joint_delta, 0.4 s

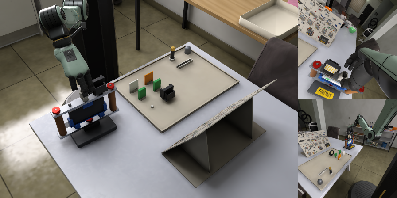R joints 3 14 107 19 -89 -26, 619 58 1001, -2 1 -100, 88 48 -1, 41, tips 19 26 148, 30 86 150, 8 86 150, -13 48 79. Torso joints 760. Base. Camera 1455 265 1778, -70 3 -71, 4 100 1

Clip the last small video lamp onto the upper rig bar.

R422503577462433569501t500500500i500500500m500500500r500500500 B500500500
